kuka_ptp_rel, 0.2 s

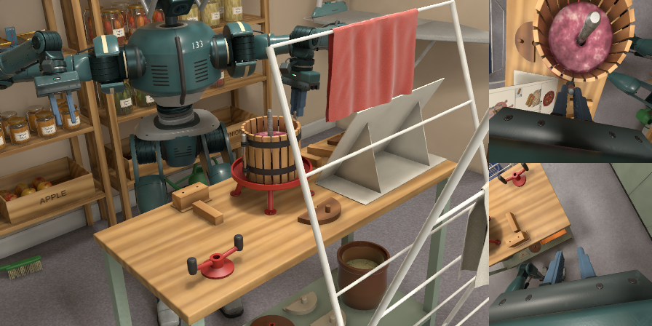R joints 90 94 -59 133 -81 91 31, 342 -348 282, 40 7 -91, 18 -98 0, 26. L joints 105 71 -89 117 -76 93 -19, 393 286 232, 6 -13 -99, -92 -40 0, 12. Torso joints 319. Base. Camera 1794 -238 768, -88 23 -42, 27 96 -5

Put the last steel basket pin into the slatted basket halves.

L: PTP_REL {A1 -1.11, A2 0.34, A3 -0.45, A4 0.53, A5 -1.00, A6 -1.18, A7 -0.09}
L: GRIP(0.0)
